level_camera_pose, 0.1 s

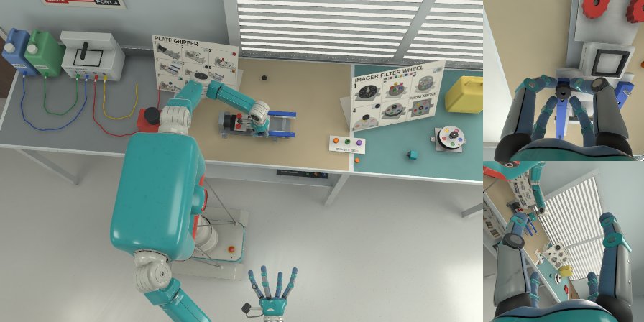R 19 1282 80, 0 7 100, 93 -36 3, 126, tips 0 -73 123, 72 0 123, 0 72 123, -72 0 123. L -16 1732 756, 0 100 1, -69 -1 73, 32, tips 0 23 123, 22 0 123, 0 -23 123, -23 0 123. Base. Camera 1814, -6 94 33, 100 6 0
R505821270500507600593464503126t500500500i500500500m500500500r500500500 L496933439500600501431499573032t500500500i500500500m500500500r500500500 B500500500

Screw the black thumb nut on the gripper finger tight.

L496933439500600501432499574030t500498500i498500500m500502500r502500500
